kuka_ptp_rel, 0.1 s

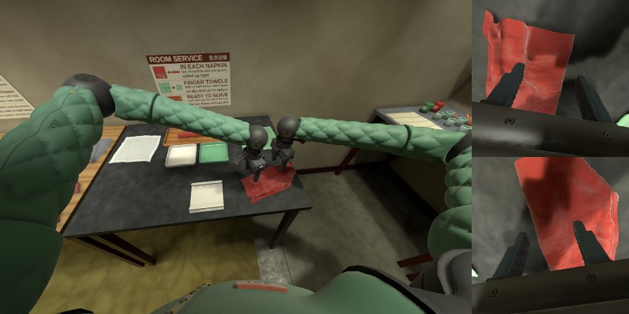R joints 73 61 -87 124 76 -84 -43, 618 -276 866, 0 0 -100, -96 -28 0, 58. L joints 93 14 -109 113 84 -72 26, 571 -138 867, 0 0 -100, 96 28 0, 66. Torso joints 676. Base. Head -7 46. Camera 144 -14 1436, 68 -8 -72, -12 -99 0

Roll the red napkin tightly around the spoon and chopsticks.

R: PTP_REL {A1 -0.30, A2 -0.08, A3 -0.18, A4 -0.16, A5 -0.31, A6 0.29, A7 -0.52}
L: PTP_REL {A1 -0.35, A2 -0.14, A3 -0.18, A4 -0.26, A5 -0.29, A6 0.12, A7 0.47}
